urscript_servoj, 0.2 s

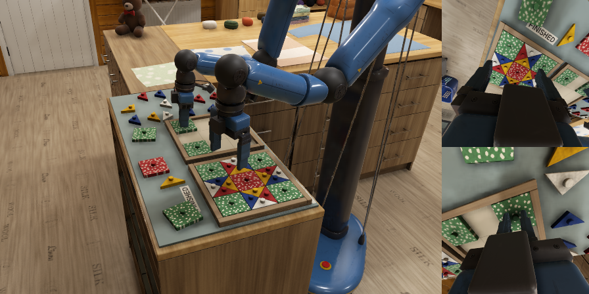R joints 10 8 99 -1 -103 17, 492 -290 922, 6 -2 -100, -45 -89 -1, 23. L joints -10 39 76 0 -114 10, 632 118 1052, 0 0 -100, 0 -100 0, 94. Torso joints 776. Base. Camera 1186 752 1610, -54 -65 -54, -77 63 2
servoj([0.1717, 0.1456, 1.7250, -0.0136, -1.8036, 0.2882]) # right
rq_move(191) # right
servoj([-0.1759, 0.6740, 1.3181, -0.0011, -1.9921, 0.1739]) # left
rq_move(0) # left
set_torso([0.776])
set_base([0.000, 0.000, 0.0000])

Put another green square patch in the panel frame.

servoj([0.1719, 0.1493, 1.7416, -0.0135, -1.8237, 0.2877]) # right
servoj([-0.1759, 0.6736, 1.3192, -0.0010, -1.9926, 0.1738]) # left
